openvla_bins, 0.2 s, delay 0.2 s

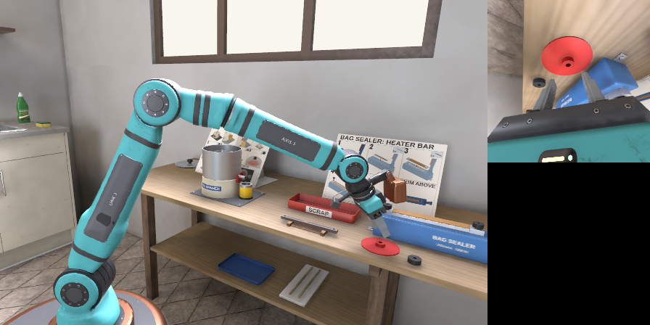R 409 197 950, 49 84 24, -6 -24 97, 50. Base. Camera 470, 2 -97 -24

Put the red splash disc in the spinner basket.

131 140 132 128 128 128 117 128 128 128
